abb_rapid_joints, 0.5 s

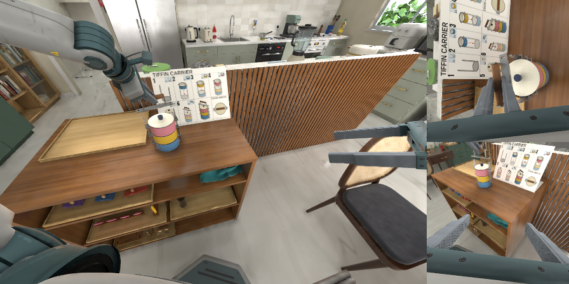R joints 37 50 8 132 -73 92 5, 465 -240 252, 31 78 -54, 88 -46 -16, 128. L joints -16 133 19 128 -101 47 15, 591 370 253, 63 9 -77, -61 -55 -57, 17. Torso joints 647. Base. Camera 134 18 517, 70 16 -69, 23 -97 0
T_ROB_R: MoveAbsJ [37.4,49.7,7.8,131.7,-73.4,91.6,5.1], vmax, fine, tool0;
T_ROB_R: g_MoveTo 128.0;
T_ROB_L: MoveAbsJ [-15.9,132.9,19.1,128.5,-100.7,46.8,15.4], vmax, fine, tool0;
T_ROB_L: g_MoveTo 16.7;
Set_torso [647.3];
Set_base [0.0,0.0,0.0];

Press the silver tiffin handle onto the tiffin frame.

T_ROB_R: MoveAbsJ [37.3,49.6,7.9,131.8,-73.4,91.6,5.0], vmax, fine, tool0;
T_ROB_L: MoveAbsJ [-16.9,132.5,20.8,129.0,-101.1,47.2,16.1], vmax, fine, tool0;
T_ROB_L: g_MoveTo 0.0;
